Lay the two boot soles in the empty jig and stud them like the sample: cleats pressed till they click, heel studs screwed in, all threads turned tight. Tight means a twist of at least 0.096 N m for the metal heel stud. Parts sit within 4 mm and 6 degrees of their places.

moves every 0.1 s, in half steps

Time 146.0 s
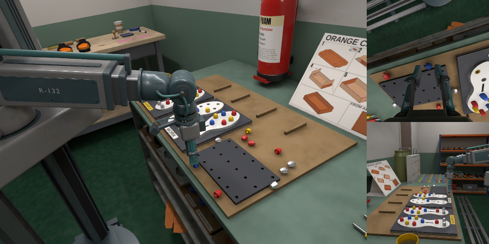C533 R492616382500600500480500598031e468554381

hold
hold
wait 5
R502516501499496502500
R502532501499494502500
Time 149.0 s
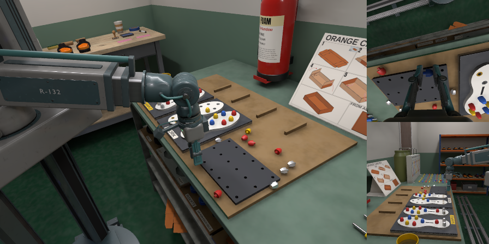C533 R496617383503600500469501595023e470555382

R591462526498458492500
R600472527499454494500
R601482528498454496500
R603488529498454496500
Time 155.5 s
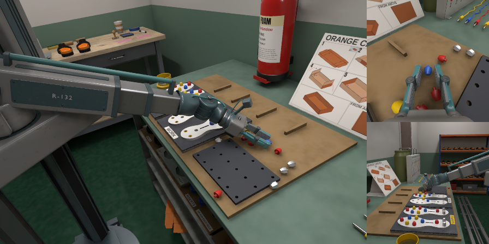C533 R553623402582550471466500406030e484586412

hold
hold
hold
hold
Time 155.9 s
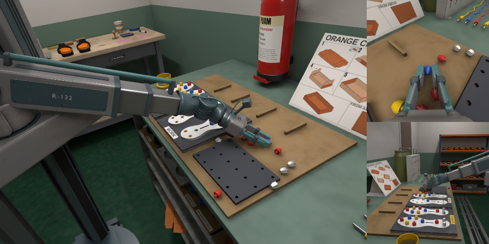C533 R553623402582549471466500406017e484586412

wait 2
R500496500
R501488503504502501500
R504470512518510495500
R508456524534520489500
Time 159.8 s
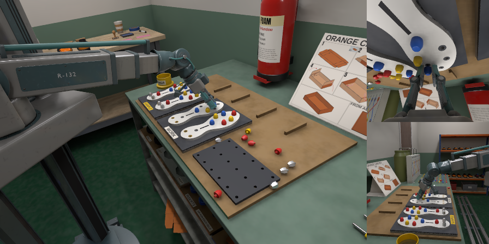C533 R515616460550587497507500600017e467561447

R500510500
R500510500
hold
hold
hold
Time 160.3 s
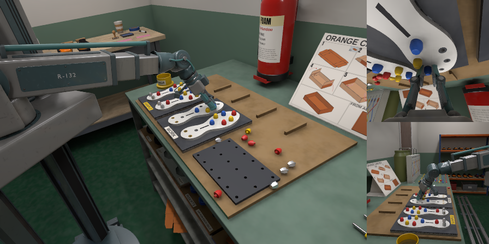C533 R515617460550586497507500600017e467563447

R500502500500500500510
R500502500500500500509
hold
hold
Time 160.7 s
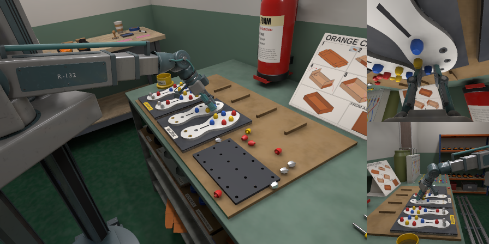C533 R515617460550586497507500600027e467563447

R502498501502500508500
R504492501502500523500
R507484500503500535500
R507478500502500542500
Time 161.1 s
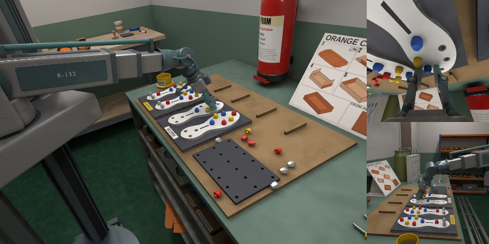C533 R516616460541591497507500600027e472560447

R506476499502500544500
R507476500502500544500
R507482500502500544474
R507492500504500545500
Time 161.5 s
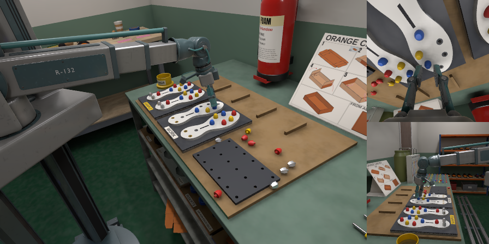C533 R517612460516599499507500600026e487553447

R504498501503500535500
R503500499502500523500
R500502500
R500510500
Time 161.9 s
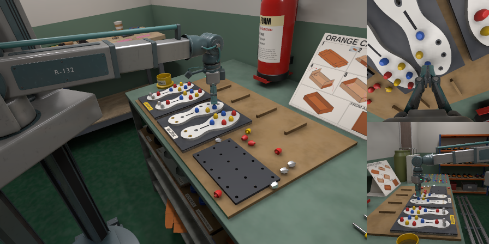C533 R518612460500600500507500600000e496552447

R500516500
R500518500
R500518500
R500520500
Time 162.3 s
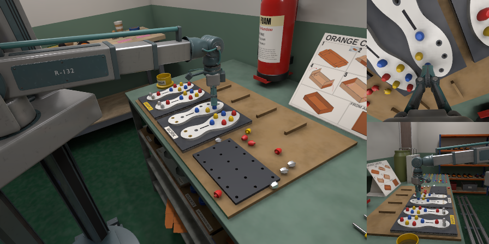C533 R518614460500600500507500600000e496554447

R500526500
R500530500
R500532500
hold
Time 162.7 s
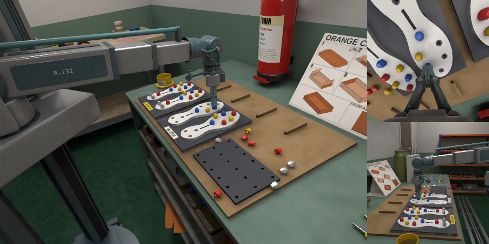C533 R518614460500600500507500600000e496555447

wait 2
R500514500
R503498499499502502526
R522490495496516502500
R543484490493536500500
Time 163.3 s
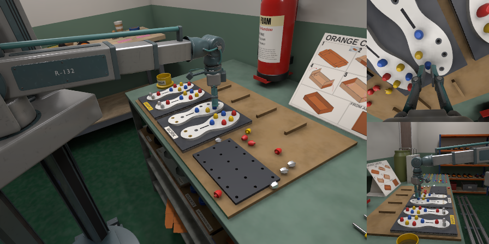C533 R519614459499600499512501599020e497554447

R563482484487560501500
R576486478482580502500
R581490471477592502500
R581494464474596500500
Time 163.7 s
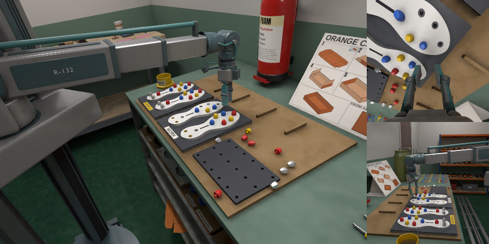C533 R532611455496599489555511583032e510552449

R575496458472596496500
R569498452470596495500
R562500445469596492500
R553500437469594492500
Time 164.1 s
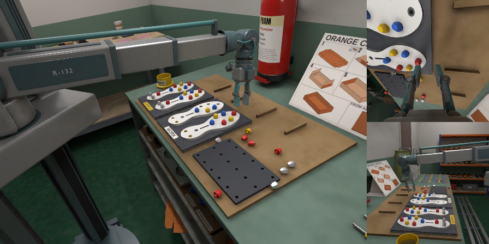C533 R544611447489597477591520537032e526553450

R541502429466594490500
R530504424464592489500
R515508422463590488500
R501510422461588487500
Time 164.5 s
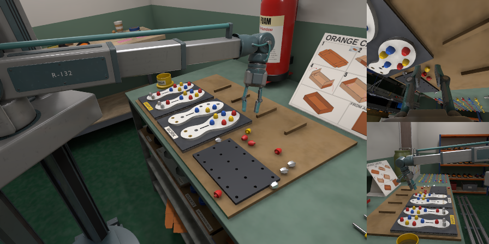C533 R549612434479592466597515480032e537556445

R487514425459582485500
R480516432461574487500
R479520448471550490500
R482520465483526496500
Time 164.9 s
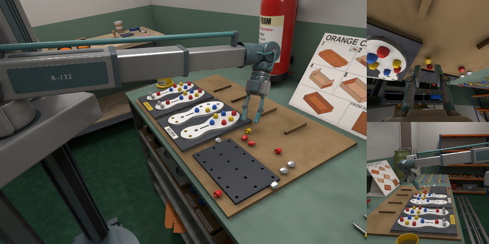C533 R546615423470585458582501443032e540562439

R489514483
hold
hold
hold
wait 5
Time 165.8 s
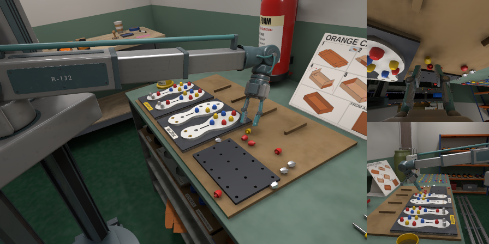C533 R545616421469585457581500441032e539564437

R500516500500502500500
R498532499
R498540499
R500534500500502500500
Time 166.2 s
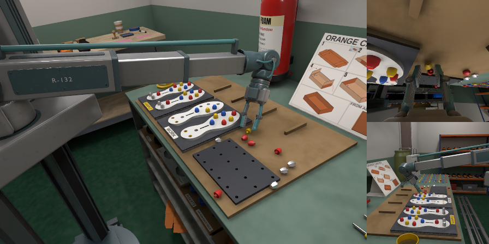C533 R544621421468585457580500441032e539567437

R500524500
R502516501
R500510500
hold
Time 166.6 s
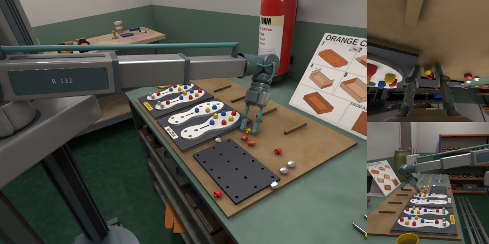C533 R545623421468585457580500440032e540570437

hold
R500502500500500500468
hold
hold
hold
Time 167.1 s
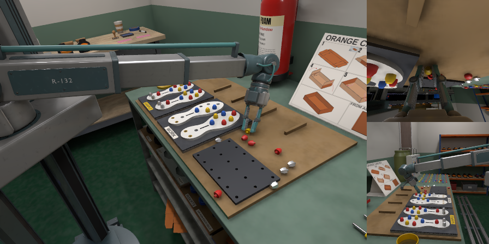C533 R544623422468585457580500440018e540570437

hold
hold
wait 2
R501496498
R501490498503500499500
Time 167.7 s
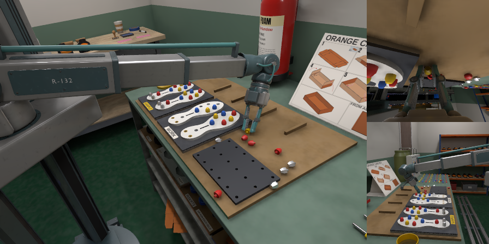C533 R545623421468585457580500440017e540570437

R504478505509498497500
R506468513517496492500
R508466524526492486500
R510470533534490484500
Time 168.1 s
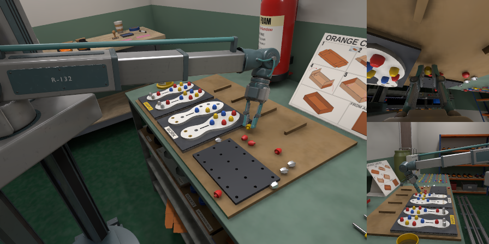C533 R546619423472589464581502442017e538564435

R511478538537488484500
R511480541540488483500
R508482543540488483500
R504484545541488481500
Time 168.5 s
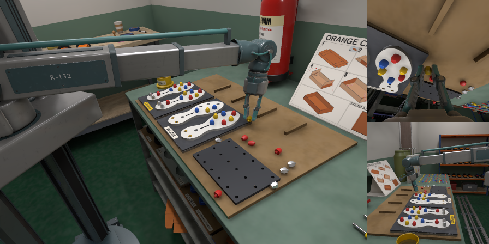C533 R547615430484597484586506449017e533557431

R500486548539490480500
R498488551539490480500
R492490552539490480500
R489490553540490479500
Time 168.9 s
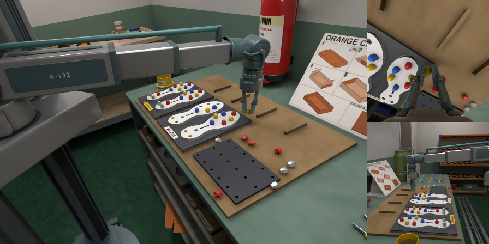C533 R547613438494600503589507455017e526553427

R482492553540492479500
R478492552540494479500
R473494552540494479500
R469494551540496479500
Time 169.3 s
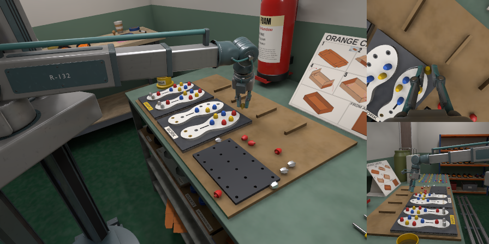C533 R544612447506596527592505461017e516554423

R463496550540498479500
R458496546540502479500
R452498545540504479500
R447498544539506477500
